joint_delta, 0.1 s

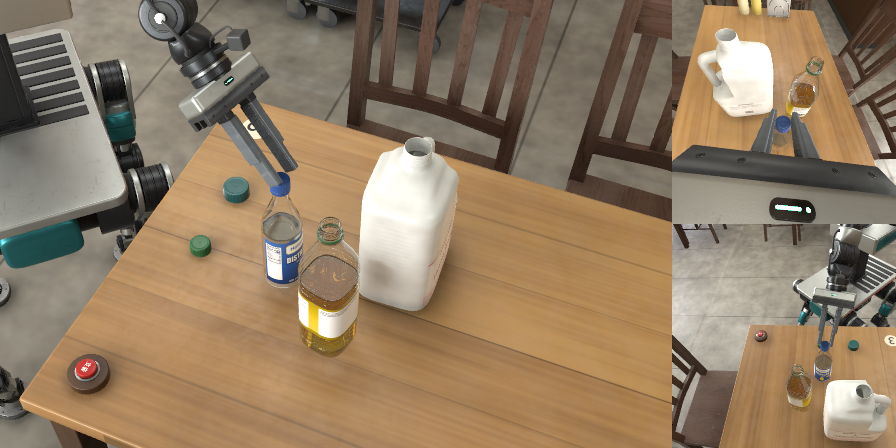R joints -44 41 -14 105 -31 -10 -142, 587 367 253, 58 36 -73, 52 -85 0, 27. Torso joints 276. Camera 1453 68 1205, -59 27 -76, 39 92 2

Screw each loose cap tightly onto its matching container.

R463531469486536524516500
